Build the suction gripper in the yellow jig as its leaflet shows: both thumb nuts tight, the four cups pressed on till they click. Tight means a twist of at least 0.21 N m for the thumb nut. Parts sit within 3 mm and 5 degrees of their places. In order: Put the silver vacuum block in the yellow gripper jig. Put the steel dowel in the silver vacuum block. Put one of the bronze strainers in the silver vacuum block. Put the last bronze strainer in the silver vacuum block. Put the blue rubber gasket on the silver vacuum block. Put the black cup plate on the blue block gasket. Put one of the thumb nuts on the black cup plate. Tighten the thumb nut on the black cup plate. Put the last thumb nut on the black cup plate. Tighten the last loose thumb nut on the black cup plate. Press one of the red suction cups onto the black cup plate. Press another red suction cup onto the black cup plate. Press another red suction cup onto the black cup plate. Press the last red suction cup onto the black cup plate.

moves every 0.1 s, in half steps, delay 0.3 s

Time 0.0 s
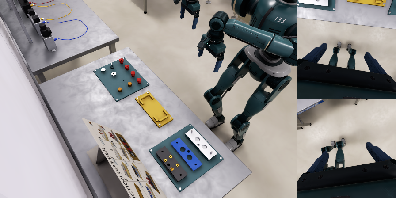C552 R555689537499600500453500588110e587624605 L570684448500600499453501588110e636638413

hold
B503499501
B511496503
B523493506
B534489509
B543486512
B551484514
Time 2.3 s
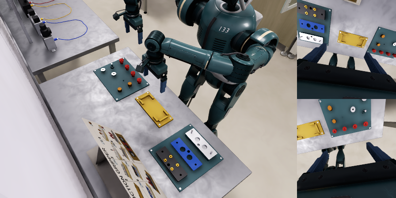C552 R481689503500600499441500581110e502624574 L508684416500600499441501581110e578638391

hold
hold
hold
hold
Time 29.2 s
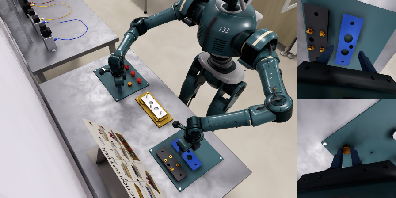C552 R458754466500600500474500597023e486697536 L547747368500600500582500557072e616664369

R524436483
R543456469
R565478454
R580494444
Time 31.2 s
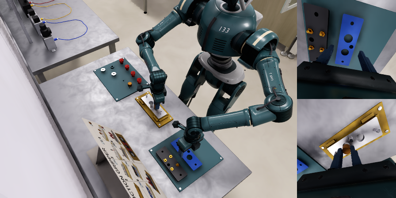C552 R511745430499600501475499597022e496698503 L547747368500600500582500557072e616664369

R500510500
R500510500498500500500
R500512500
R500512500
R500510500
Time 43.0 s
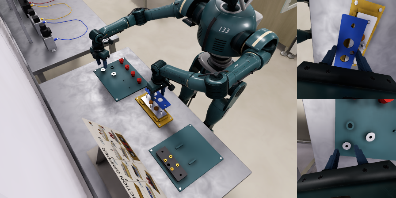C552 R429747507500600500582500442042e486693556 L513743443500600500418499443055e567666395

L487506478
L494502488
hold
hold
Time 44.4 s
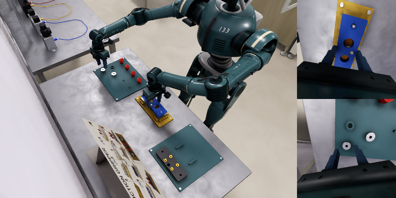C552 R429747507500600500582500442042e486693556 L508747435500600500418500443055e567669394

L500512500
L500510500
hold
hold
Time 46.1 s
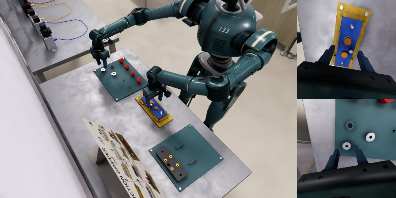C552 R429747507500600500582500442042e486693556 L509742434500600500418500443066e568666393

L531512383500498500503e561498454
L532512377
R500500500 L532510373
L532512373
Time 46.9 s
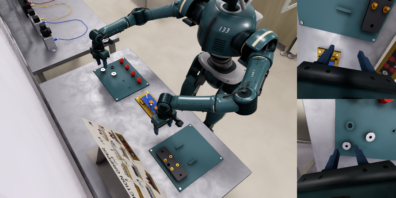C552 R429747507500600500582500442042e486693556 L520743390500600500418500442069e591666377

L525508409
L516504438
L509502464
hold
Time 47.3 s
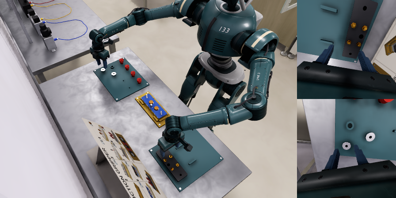C552 R429747507500600500582500442042e486693556 L527745364500600500418500442072e598669374

L500500498
hold
hold
L496510502
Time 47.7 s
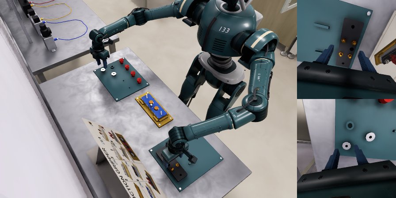C552 R429747507500600500582500442042e486693556 L529745355500600500418500442072e599670373

L494522502
L494532502
L496534502
L498530502
L500522500
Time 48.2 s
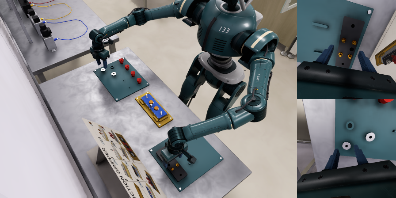C552 R429747507500600500582500442042e486693556 L528748355500600500418500442072e598671374

L500512500
hold
hold
L500500500500500500471
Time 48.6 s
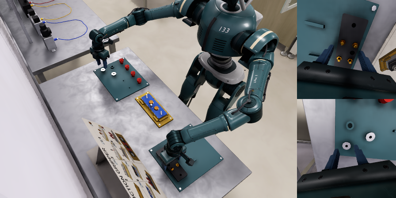C552 R429747507500600500582500442042e486693556 L528754355500600500418500442072e596675375

hold
hold
hold
hold
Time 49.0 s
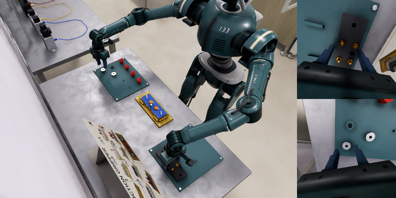C552 R429747507500600500582500442042e486693556 L527754355500600500418500442066e596675375

hold
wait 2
R500512500 L500482500e502484498
R500524498 L500460500
R500532498502500500500 L498438504
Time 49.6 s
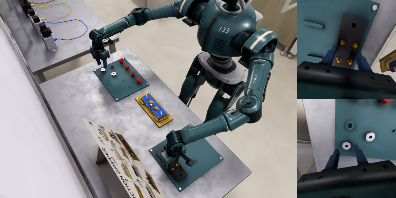C552 R429747507500600500582500442042e486693556 L527754355500600500418500442056e596675375

R500534498 L496432514
R500532500 L493444534
R500524502500500502472 L490466558
R500514500 L486486582
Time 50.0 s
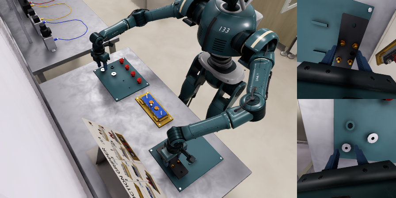C552 R429752507500600500582500442042e487694555 L527745356500600500418499442056e597670374

L483498601
L481502613
L482502621e470490513
L480502625e462492517
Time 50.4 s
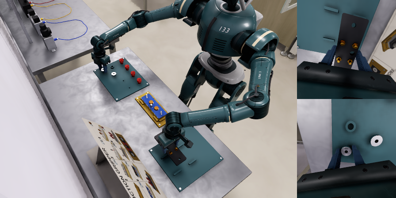C552 R429756507499600501582501442028e487696554 L525739370500600499418500442056e598666373

L480502627e453494523
L480502625e449498528
L480502625e447500532
L480502625502502502500e439502540
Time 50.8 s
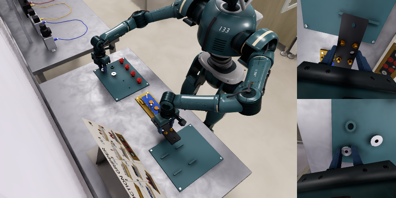C552 R429756507499600501582501442026e487696554 L521740396500600499419500442056e592664376

L482502625e437504546
L483502615e439506550
L485500600e445504550
L488500572e461504537
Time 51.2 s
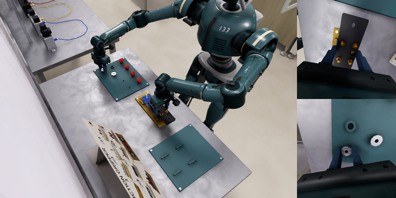C552 R429756507499600501582501442026e487696554 L517741423500600500418499443056e579664383

L493500548e475504529
R500500500 L497500524e486502514
Le496500504
hold
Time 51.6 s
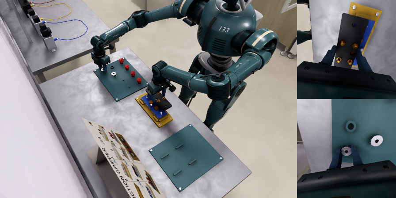C552 R429756507499600501582501442026e487696554 L514742442500600499418499443056e568665393

hold
hold
hold
L489500482
L479502465500498498500
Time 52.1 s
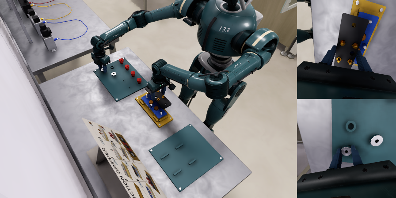C552 R429756507499600501582501442026e487696554 L514742444499600500418499443056e567665395

L473504459
L475504465
L485502478
hold
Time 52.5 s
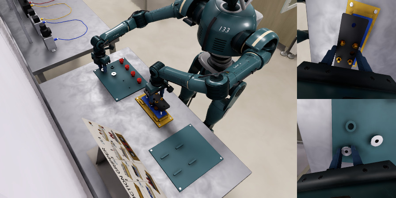C552 R429756507499600501582501442026e487696554 L511742439500600500419500442056e567666395

hold
hold
L500500500
L500506500
L500510500
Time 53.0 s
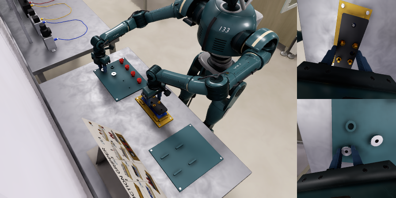C552 R429756507499600501582501442026e487696554 L508743435500600500418500442056e567667394

L500510500
L500510500
L502510500
L502510500
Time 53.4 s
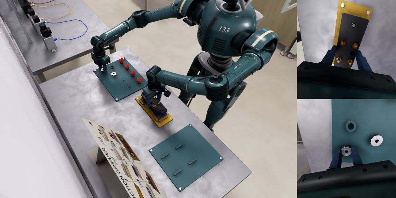C552 R429756507499600501582501442026e487696554 L508745435500600500418500442056e567668395

L500510500
L500510500
L500510500
L500510500
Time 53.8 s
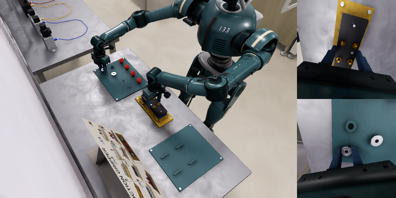C552 R429756507499600501582501442026e487696554 L508747435500600500418500442056e567669395

L502508502
L502504502
hold
L500500500
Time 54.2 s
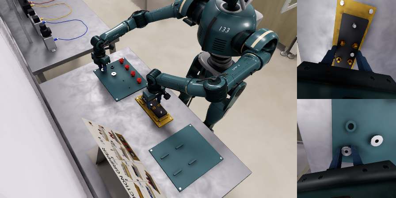C552 R429756507499600501582501442026e487696554 L508750435500600500418500442056e567671395

hold
R500496500 L500502500502500500514
R500480500 L500502500502500500510
R500458500 L500496500
R502438498500498500500 L500480500
R506430494500494498500 L502464498
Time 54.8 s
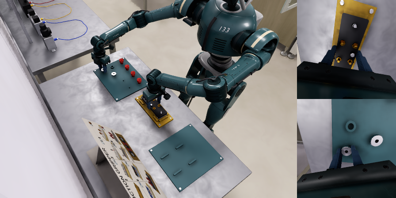C552 R429756507499600501582501442026e487696554 L508750435500600500418500442058e567671395

R519438479500478498500 L508450492
R535456463500462500500 L516448484
R551478449500448500500 L529458469
R564496436500436498500 L547472455
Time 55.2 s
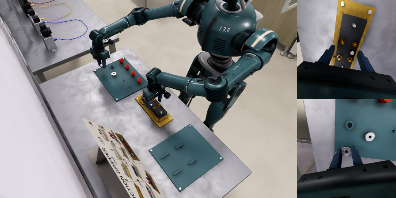C552 R429744506499600500583501444026e486692556 L508746435500600500418500442066e567669394

R576504424500422498500 L562478436
R586504413500412498500 L574478424500500500503e580474444
R589502409500408498500 L580476420
R589504409500406498500 L582476420
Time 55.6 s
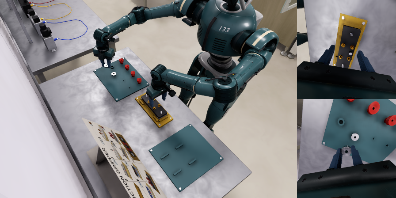C552 R439739496499600500597501478026e486691555 L515737429500600500418500442066e574663387

R589504409500406500500 L584476416
R589502409500406500500 L586476415498500498500
R587502409500408498500 L584474416
R587504411500408498500 L584476418e610492485
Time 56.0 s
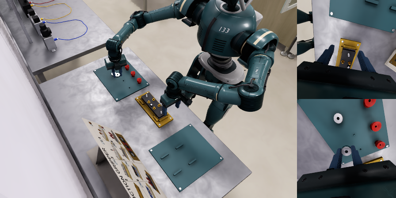C552 R458739477500600500590500544026e485693547 L531732412499600500418500442069e595659375

R587504411500408500500e512506420 L584476418e612494493
R587502409500406500500e517504413 L582476418e606502501
R589502409500406498500 L576478426
R589504411500408498500 L564482436
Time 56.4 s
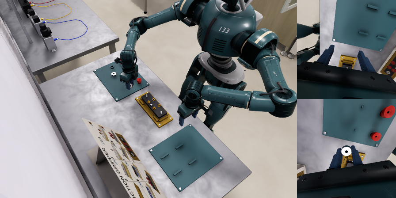C552 R477740457500600501539499592026e485694532 L550727394500600500418500442069e619657370

R586504413498410500500 L547486455
R582502416498412500500 L529490471
R572500426500424500500 L514496486
R558502440500438500500
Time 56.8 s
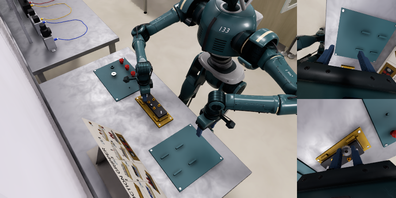C552 R497741438500600501470499595026e490694512 L566722379500600500418500443069e640658371

R541502459498456500500
R525500475498472498500
R512500488500486500500
R502500496500496500500
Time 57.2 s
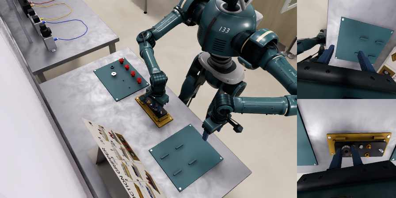C552 R513742422499600501423499564026e498691495 L570721375500600500418500442069e645659372

hold
hold
R502500502
R504500504
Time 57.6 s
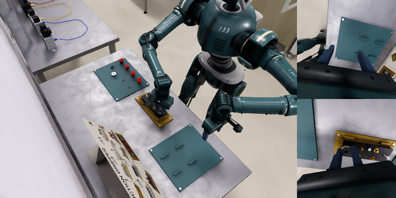C552 R516742418499600500415499553026e500690492 L570721375500600500418500442069e645659372

R504502508
R504502510
R506502510
R506502510
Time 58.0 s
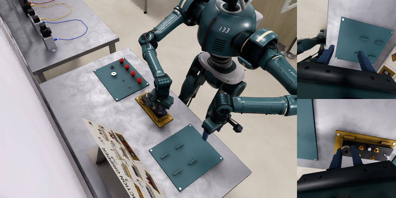C552 R516742419499600500415499553026e500690492 L570721375500600500418500442069e645659372

R504506508
R502510504e502512504
R500512500
R500512500
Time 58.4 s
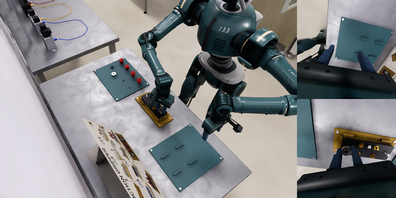C552 R517742421499600500415499553026e499691494 L570721375500600500418500442069e645659372

R500496500
hold
hold
hold
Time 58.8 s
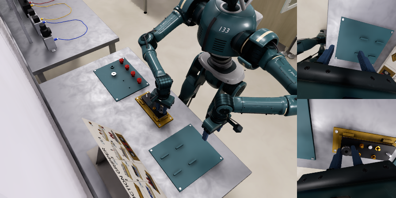C552 R518745421499600500415499553026e499693494 L570721375500600500418500442069e645659372

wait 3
R500502500
R500506500
R500506500
R500506500
R500506500
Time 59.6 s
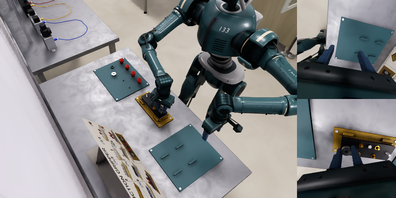C552 R518744421499600500415499553026e499692494 L570721375500600500418500442069e645659372

R500506500
R500504500
R500506500
hold
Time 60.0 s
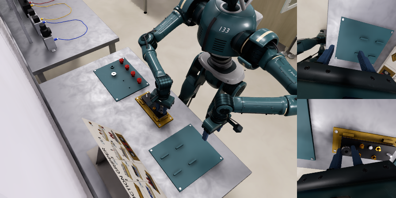C552 R518745421500600500415500553026e500693494 L570721375500600500418500442069e645659372

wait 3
R498506500
R500504502
hold
R502506500
hold
hold
R502504498
hold
R500506496
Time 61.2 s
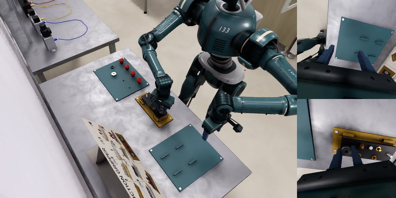C552 R518745421499600500416499554026e500693494 L570721375500600500418500442069e645659372

hold
R498504498
hold
R496504498
R496504500
R496506502
R498504504
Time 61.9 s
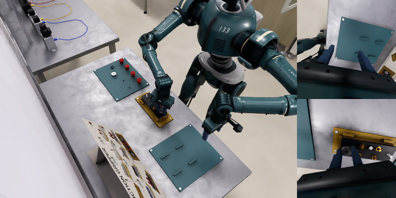C552 R517745421500600500415499553026e500693494 L570721375500600500418500442069e645659372

R498506504
R498506506
R500506508
hold
R502506506
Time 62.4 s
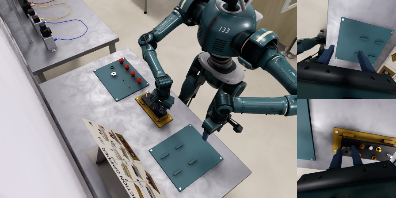C552 R517745421499600500415500553026e499693495 L570721375500600500418500442069e645659372

R504506504
R506506504
R506508504502500498500
R508506502
R508506500
R510506498
R510506496
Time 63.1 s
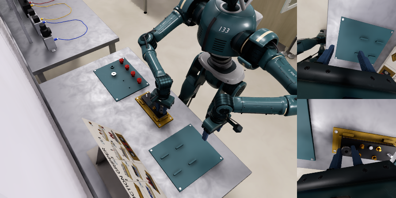C552 R518745421499600499416500554026e499693495 L570721375500600500418500442069e645659372

R508506494
hold
R504504496
R502504498
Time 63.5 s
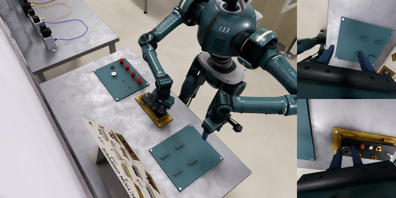C552 R518745421499600500416499554026e500693494 L570721375500600500418500442069e645659372

hold
R500504500
R500504502
R500504502500502500500
R500506504
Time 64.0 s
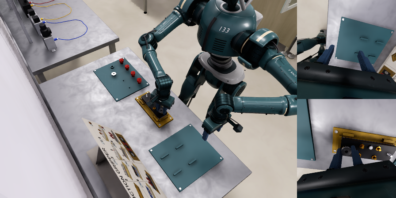C552 R518745421499600501416499554026e500693494 L570721375500600500418500442069e645659372

hold
R498506502
R496506502
hold
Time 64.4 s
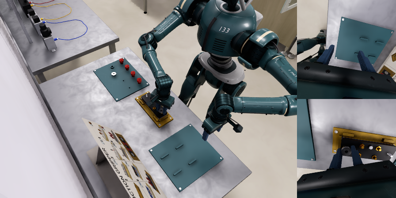C552 R518745421499600500416500554026e499693494 L570721375500600500418500442069e645659372

R494506504
R492506504
R490506504
R488506506
R488506508
hold
R492508506
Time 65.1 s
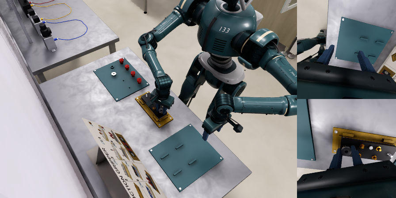C552 R517745421500600500416500554026e499693495 L570721375500600500418500442069e645659372

R494508504
R496510504502502500500
R496508502
R498504500
